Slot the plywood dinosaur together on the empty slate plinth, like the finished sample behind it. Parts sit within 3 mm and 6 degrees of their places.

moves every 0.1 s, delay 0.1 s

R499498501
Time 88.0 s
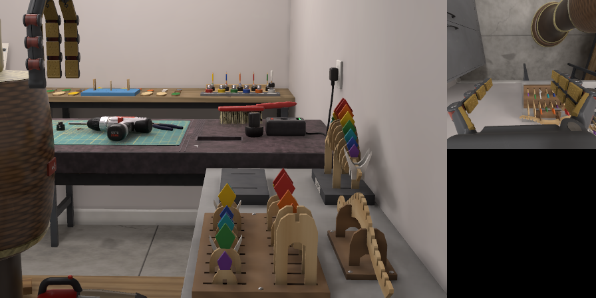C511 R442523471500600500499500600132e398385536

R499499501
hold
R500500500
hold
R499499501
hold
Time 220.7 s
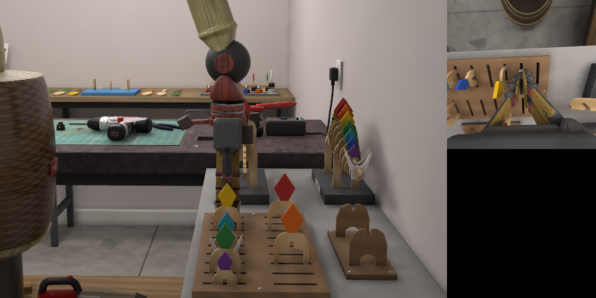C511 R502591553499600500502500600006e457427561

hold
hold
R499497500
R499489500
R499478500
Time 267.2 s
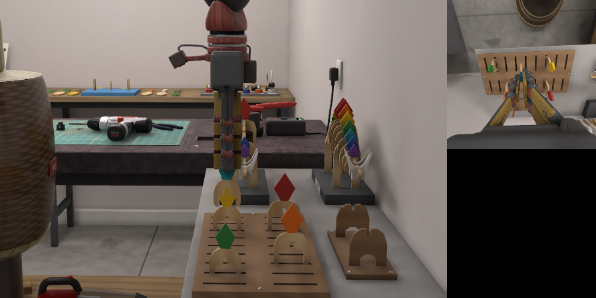C511 R502557520500600500502500600005e439409546

R505483554
R505482554
R505483554
R504483554
R505483554
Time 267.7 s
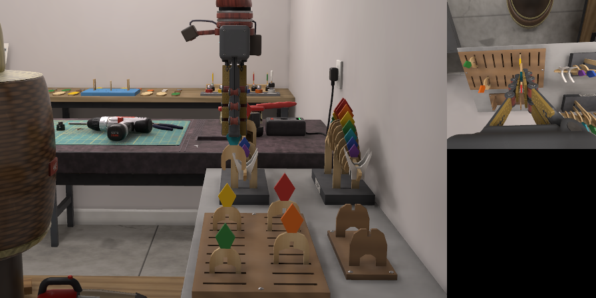C511 R505548550500600499502501600005e436401564

R505483553
R505483553
R505484553
R505484553
R505484553
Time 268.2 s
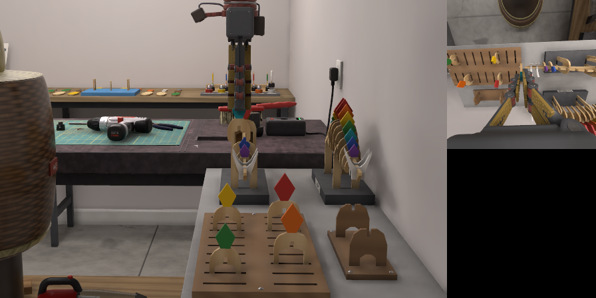C511 R508540578500600499502501600005e433397577

R505483553
R505485552
R504497549
R504513543
R502531528
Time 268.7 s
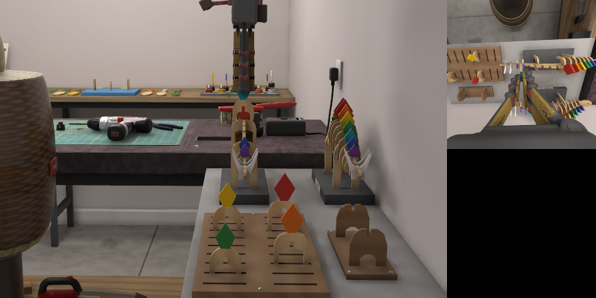C511 R511537604499600499502501600005e434398589

R501541512
R500537501
R499525497
R498511497
R497503498
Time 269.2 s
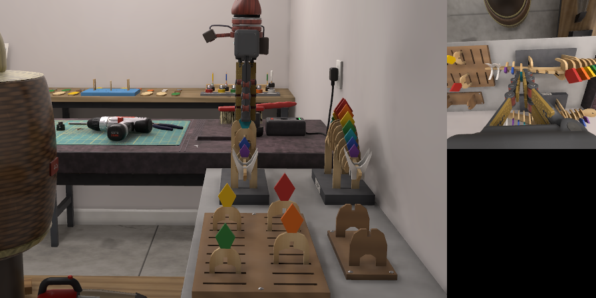C511 R512553607499600500502500600005e441406592

hold
hold
hold
hold
R499499498
